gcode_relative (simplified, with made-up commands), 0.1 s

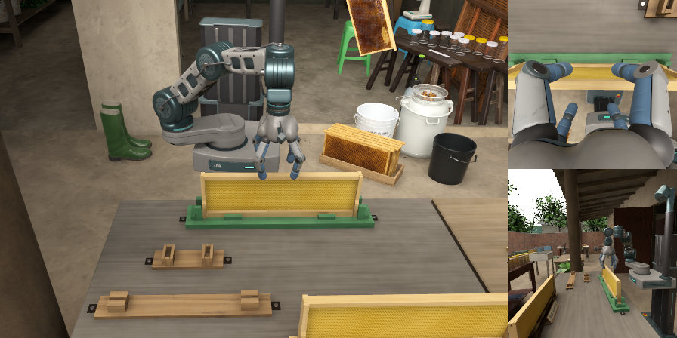R 419 187 188, 2 2 -100, -63 -77 -3, 95, tips 0 -58 157, 56 0 158, 0 57 158, -56 0 158. Base. Camera 1433 183 833, -84 -5 -54, -7 100 2

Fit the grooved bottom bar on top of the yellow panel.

G91 G1 X6.3 Y1.1 Z17.0 A1.2 B-2.8 C0.0 S100.2
